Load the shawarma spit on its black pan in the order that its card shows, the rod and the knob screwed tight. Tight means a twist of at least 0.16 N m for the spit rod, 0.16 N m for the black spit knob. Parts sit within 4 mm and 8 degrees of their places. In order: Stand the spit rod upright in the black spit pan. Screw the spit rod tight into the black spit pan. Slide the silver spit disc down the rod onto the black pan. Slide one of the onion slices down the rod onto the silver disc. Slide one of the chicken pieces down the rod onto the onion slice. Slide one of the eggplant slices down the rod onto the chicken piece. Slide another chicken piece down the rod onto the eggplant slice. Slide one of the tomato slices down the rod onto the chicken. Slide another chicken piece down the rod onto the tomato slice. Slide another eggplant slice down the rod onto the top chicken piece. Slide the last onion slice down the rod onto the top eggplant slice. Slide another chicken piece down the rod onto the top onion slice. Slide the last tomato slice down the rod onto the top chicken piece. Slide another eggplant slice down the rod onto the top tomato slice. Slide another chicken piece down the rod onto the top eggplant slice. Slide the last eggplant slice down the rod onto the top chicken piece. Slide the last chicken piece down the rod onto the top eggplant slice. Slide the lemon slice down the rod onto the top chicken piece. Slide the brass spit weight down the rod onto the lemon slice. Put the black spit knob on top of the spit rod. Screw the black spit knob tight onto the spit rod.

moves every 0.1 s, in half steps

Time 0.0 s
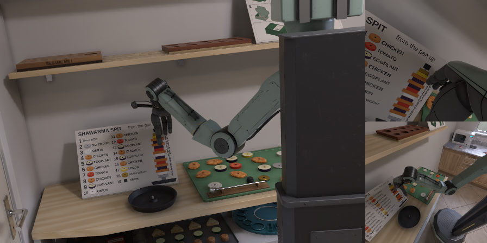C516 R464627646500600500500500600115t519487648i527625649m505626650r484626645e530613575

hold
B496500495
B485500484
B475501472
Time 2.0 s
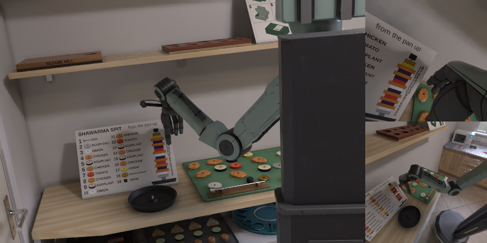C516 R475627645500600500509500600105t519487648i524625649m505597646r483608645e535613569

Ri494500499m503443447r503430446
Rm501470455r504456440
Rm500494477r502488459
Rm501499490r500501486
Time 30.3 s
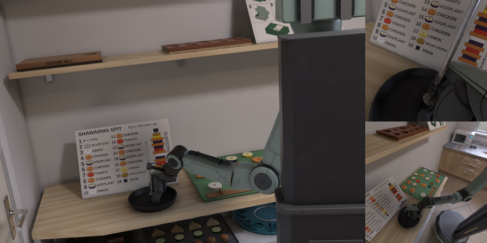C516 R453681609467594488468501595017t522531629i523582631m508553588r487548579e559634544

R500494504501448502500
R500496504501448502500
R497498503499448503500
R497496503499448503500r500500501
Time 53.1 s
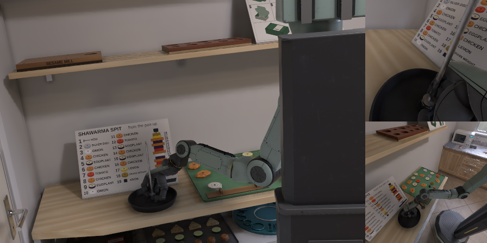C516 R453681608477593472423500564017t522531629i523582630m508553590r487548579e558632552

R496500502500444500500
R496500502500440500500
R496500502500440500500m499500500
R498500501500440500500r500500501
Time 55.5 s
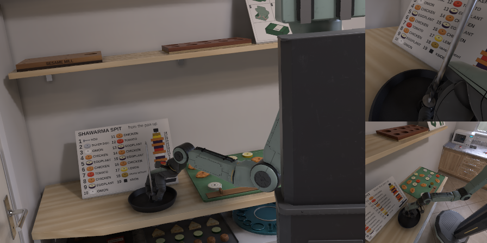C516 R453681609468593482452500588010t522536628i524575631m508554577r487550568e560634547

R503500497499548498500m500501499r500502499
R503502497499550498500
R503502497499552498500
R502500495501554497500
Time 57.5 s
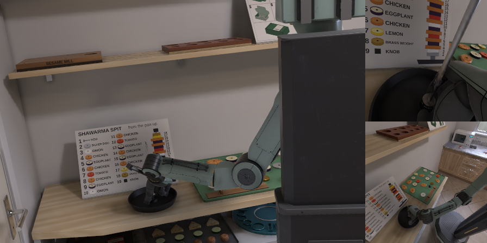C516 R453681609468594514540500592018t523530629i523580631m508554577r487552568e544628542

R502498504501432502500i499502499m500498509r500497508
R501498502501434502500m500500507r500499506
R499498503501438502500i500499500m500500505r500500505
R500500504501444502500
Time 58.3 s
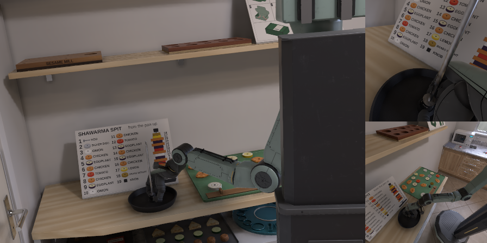C516 R453681608469593483453500588018t522530629i523582630m508553589r487549579e560634546

R497500503500450500500
R497498503500450500500
R498500501498448501500
R498500501498444501500
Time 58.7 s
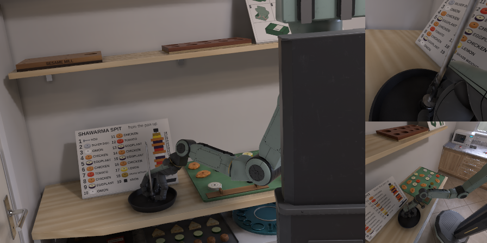C516 R453681608479593471419500559018t522530629i523582630m508552589r487549579e557631553

R496500502500442500500m499500501
R496500502500440500500
R498500501500438500500
R497500499500440500500t500503500i500498500m500500501
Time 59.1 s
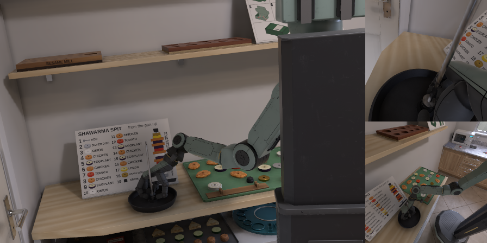C516 R453681608494593465401500516017t522531629i523582630m507552589r487549579e549623566

R497500499500448500500t500505500i500495500
R497500499500460500500
R500500500500480500500t500499500i501495500
Ri501495500
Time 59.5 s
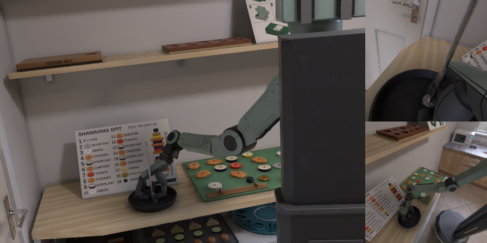C516 R453681608503593464400499491013t522532629i524577630m507552589r487549579e540612576

R500500500i501495500
Ri499500500
Rt500504498i500497498m500500499r500500499
R502500499500510500500t501510497i501492496m501500496r500500497
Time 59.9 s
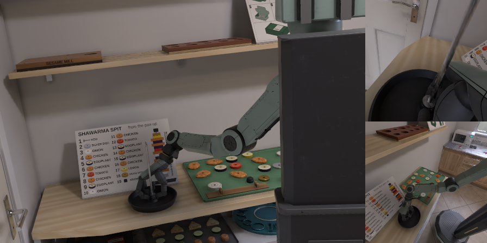C516 R453681608502593464400500493011t522533628i524575630m507552589r487549579e540612576

R503500501500524500500t501514495i502487494r500500496
R504500500500538500500t501513495i502487494m500500496
R504500500500550500500t502514494i503486492m500500496r500500497
R506500498500558500500m500500496r500500497
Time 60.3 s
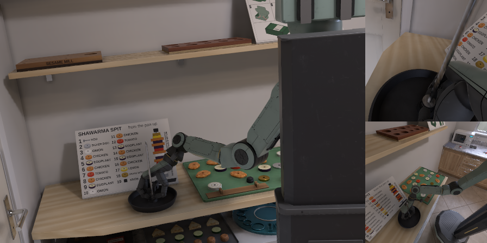C516 R453681608491593465403500525009t523535628i524575630m508552583r487549575e548622567

R506500498500562500500i503485492m500500496r500500497
R505500496500560500500t501513494m500500496r500501497
R505500496499558498500m500500496r500501497
R505502496499556498500
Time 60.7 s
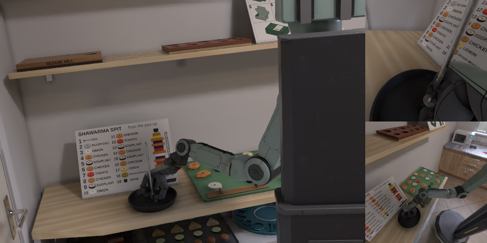C516 R453681608477593472424500565009t520536628i524575631m508552578r487550571e557631554

R505502496500554500500m500501497r500501497
R506502498500552500500
R506502498499550498500
R506502498501540497500t505511495m500501499r500502499
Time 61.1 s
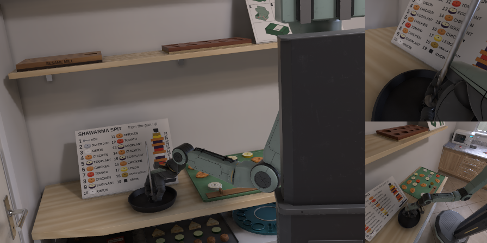C516 R452681608468593483453500588008t519537627i524575631m508553576r487550568e560634546

R506502500501528497500
R509502501499516498500
hold
hold
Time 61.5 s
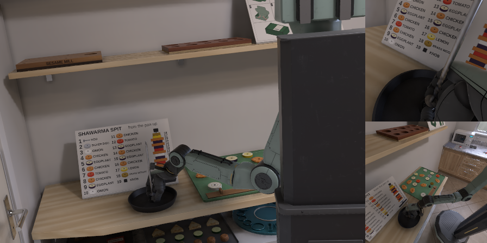C516 R452681608467593486461500592008t519537627i525575631m508554576r487552568e560634544

R509502501499516498500t506511496
R508502499499532498500
R508502499499536498500
R510502498499536498500
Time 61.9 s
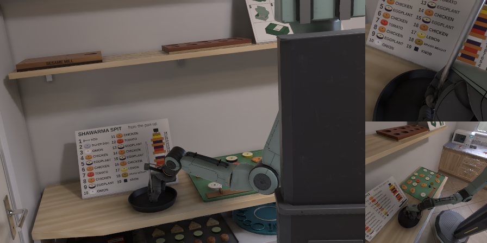C516 R451681608465593493481500598007t523538627i525574631m508554576r487552568e558634543

R510502498499536498500i502485490
R510500498500534500500t502509496
R510500498500522500500
Rt501511496i503483491
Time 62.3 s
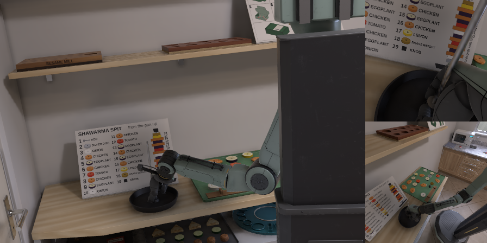C516 R452681609464593500500500600004t525539627i524572629m508554576r487552568e555633542

R509498496499502498500t500512496
hold
hold
R508498499i503486493
R508496499t500505498i501493497
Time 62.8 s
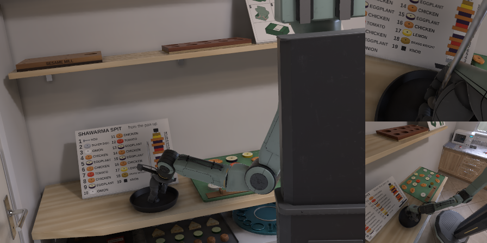C516 R452681609464593500501500600002t525541628i525570630m508554576r487552568e555633542

R507494497t500499500i500501500
R510492498
R519484499t500499499i500501499
R530474499t500499499
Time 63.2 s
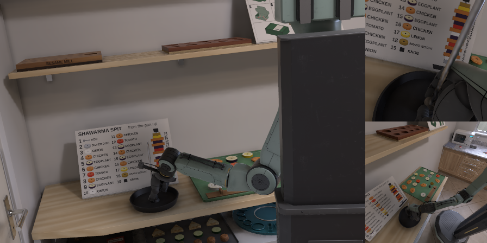C516 R454679608464593500501500600009t526537629i524576632m508554576r487552568e556633542

R553460502t499500499i500499498
R576448506t498496499i499502497m500499502r500499502
R589456518t498491501i499509500m500499507r500498506
R595474530t497489501i498512501r500499506
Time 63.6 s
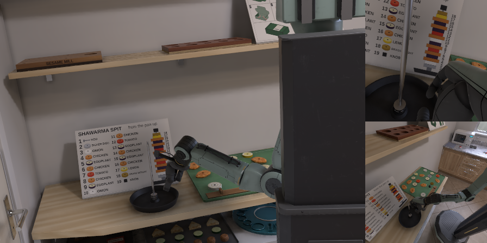C516 R471669611464593500501500600016t524531628i523580630m508553580r487551571e566636539

R597488540t497490503i498512501m500500507r500499507
R598496544t495489509i498511506m500500507r500499506
R599498546t495490512i498508508m500499506r500498505
R599498546t498494506
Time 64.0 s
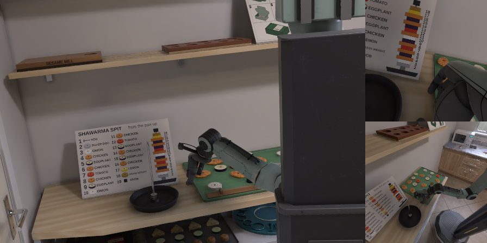C516 R493668621464593499500501600036t519518639i520593637m508552588r487549579e578639536

R599496546t499498502i499503504m500500502
R596496545
R596498545t500499500
R599498546t501499500
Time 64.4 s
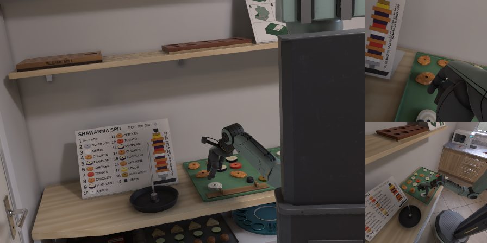C516 R515667631464593499500501600038t519517639i520596640m508553589r487549579e584640533

R599498546
R598498544
R596498545
R596498545
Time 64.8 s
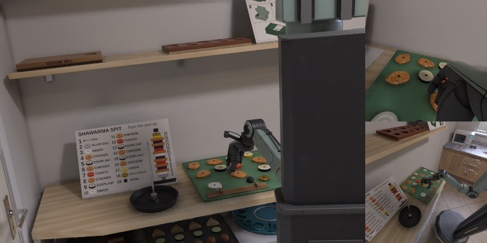C516 R537666642464593499500501600039t520516639i520596640m508553589r487549579e587640533

R596496545
R599496546
R599498546
R599498546
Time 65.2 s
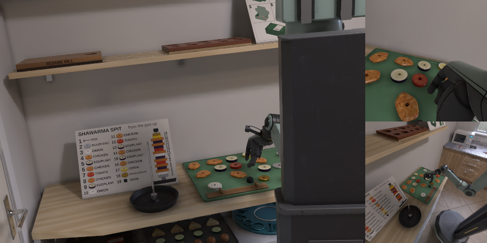C516 R559666652463593500500501600039t520516639i520596640m508553589r487549579e588639539

R598496544
R596496545
R596498545
R598500544
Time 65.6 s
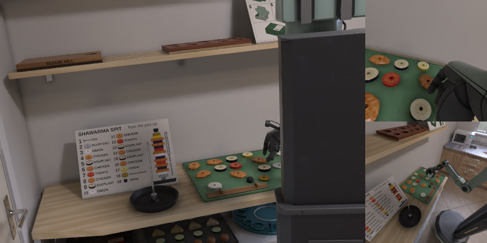C516 R580665662464593499500501600039t520516639i520596640m508553589r487549579e592637549

R594506544
R585512539
R562514529
R537512517
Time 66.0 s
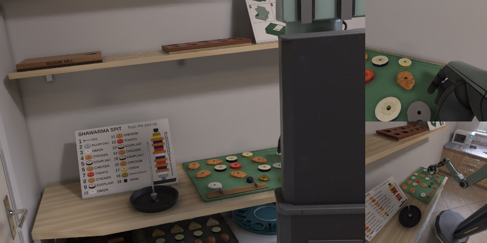C516 R597668670464593499500501600039t520516639i520596640m508553589r487549579e598634558

R516506507
hold
hold
R494512500
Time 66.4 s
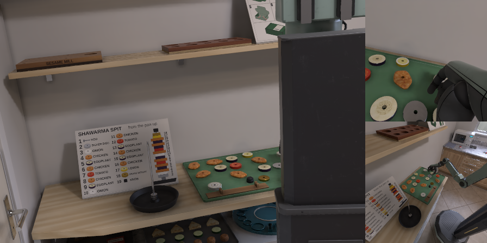C516 R598669670464593500501500600039t520516639i520596640m508553589r487549579e599634559

R490528502
R486540502
R481546501
R483542501502500499500
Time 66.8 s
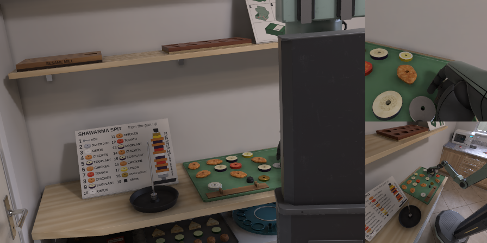C516 R594678670464593499501501600039t520516639i520596640m508553589r487549579e598634558

R489530500t501502497i501498497
R494518500t502506492i502495492
R498510501t502505492i502495492
R500506500t501505493i501496494
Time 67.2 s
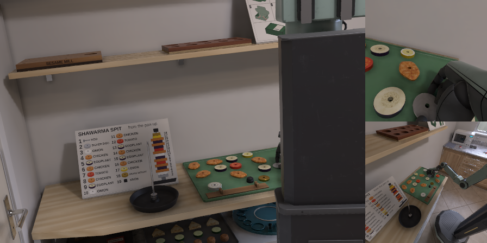C516 R593682671464593500501500600031t522521631i522591632m508553589r487549579e597635557

R500506500t501503498i500500499
Rt499502502i500497500m500500499
Rt499504502i501493500m500500496r500500497
Rt499507501i501491499
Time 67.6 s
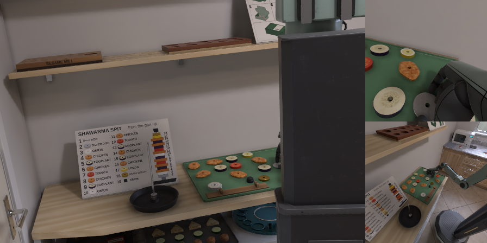C516 R593682671464593500501500600031t522522632i522591632m508553587r487549578e597635557

R499504498m500500496r500500496
Rt499508498i501491497m500500496r500500497
R499502498m500500496r500500497
R499498498m500500496r500500497
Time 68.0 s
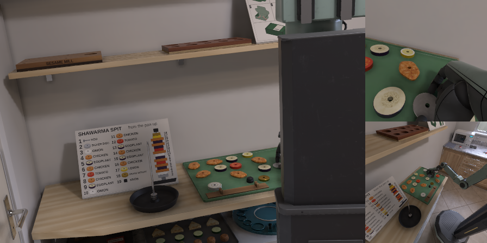C516 R593682671464593500501500600031t521521632i521591632m508553582r487549574e597635557

R499494498t500508498m500500496r500501497
R500490500
R502478499m500500497r500501497
R501464497
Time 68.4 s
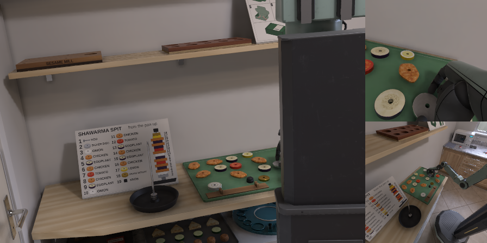C516 R593678670464593500501500600031t521521632i521591632m508553578r487550570e597635557

R488448492m500501498r500501497
R467436483
R441440472
R418448464m500501499r500501499
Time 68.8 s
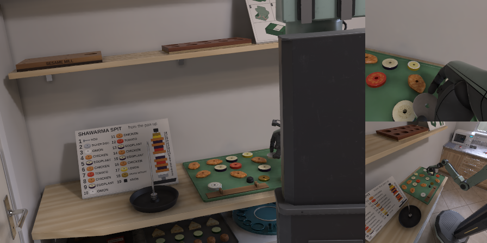C516 R584665666465594501501500600032t521521632i521591632m508554576r487551568e595636554

R411454461
R408456460498498501500
R409456462
R411454463
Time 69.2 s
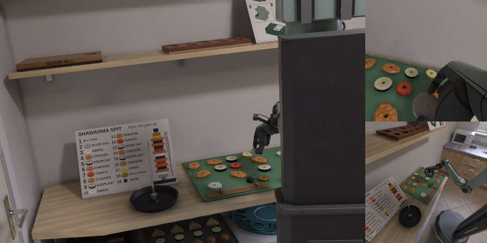C516 R564655657465594500501500600032t521521632i521591632m508555576r487551567e590638548

R410454459
R408454460
R409454462
R411454463
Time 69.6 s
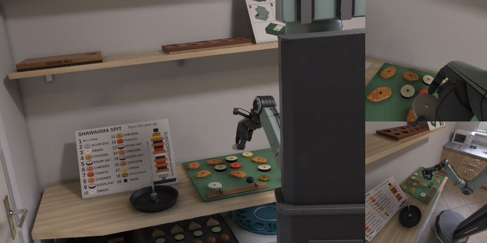C516 R543645648465594500501500600032t521521632i521591632m508555576r487551567e585638546

R411454463
R411456461
R408456460
R409454462
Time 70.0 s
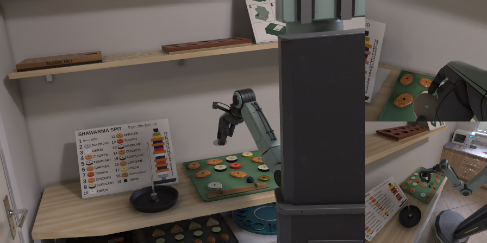C516 R523635639465594500501500600032t521521632i521591632m508555576r487551567e579637548

R411452461
R411456461
R411456461
R411454461
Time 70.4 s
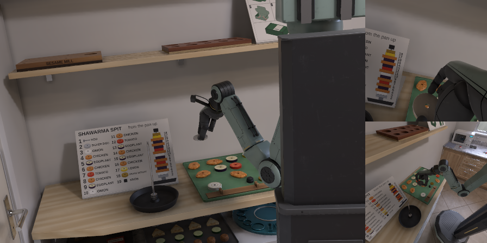C516 R503625630465594500501500600032t521521632i521591632m508555576r487551567e568634553

R409454462
R409456462
R408460460
R405468459
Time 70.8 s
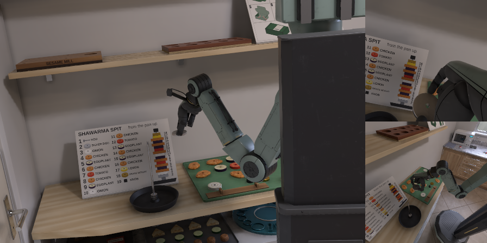C516 R485616622465594500501500600032t521521632i521591632m508555576r487551567e553629556

R405480457501498502500
R405488457
R407498458
R413504462
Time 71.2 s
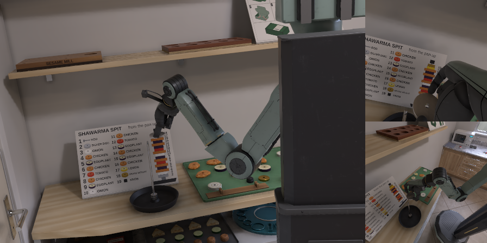C516 R461614611464593500500500600032t521521632i521591632m508555576r487551567e540623553

R437506472
R463504483
R484502492
hold
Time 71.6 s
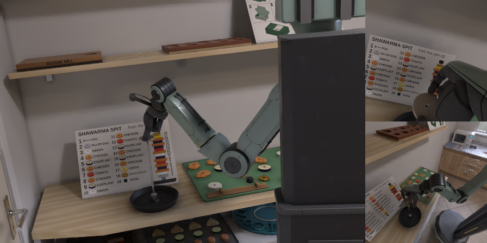C516 R453615608464593500500500600032t521521632i521591632m508555576r487551567e535621551

hold
hold
R501508502
R503516501
